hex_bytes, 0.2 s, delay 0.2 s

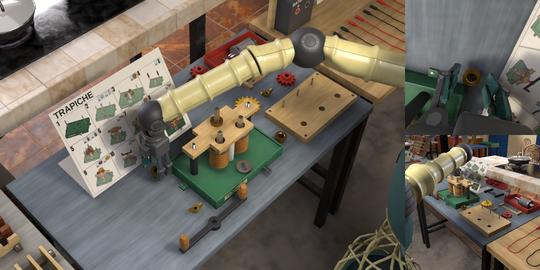R -143 1385 1080, 0 100 0, -70 0 71, 60. Base. Camera 1407, 0 75 66, 100 0 0

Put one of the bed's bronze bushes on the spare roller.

7F77FB801800800800D50800800800
